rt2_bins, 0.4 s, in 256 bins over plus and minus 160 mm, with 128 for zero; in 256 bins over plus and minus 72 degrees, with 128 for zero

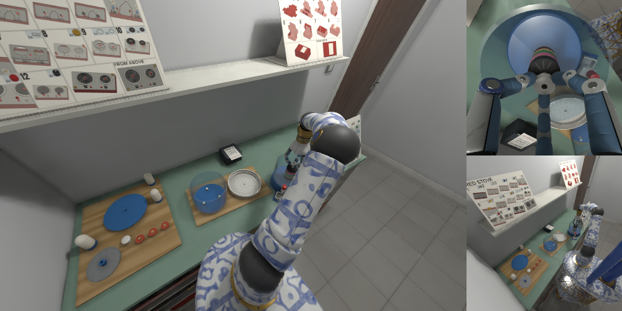R 342 -451 1031, 0 0 -100, -26 97 0, 25, tips 0 -21 146, 18 10 146, -18 10 146. Base. Camera 11 110 1622, 63 -36 -69, -50 -87 0

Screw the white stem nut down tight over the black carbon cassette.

0 128 128 124 128 128 128 236 128 128 128 128 129 129 128 127 127 128 128 128
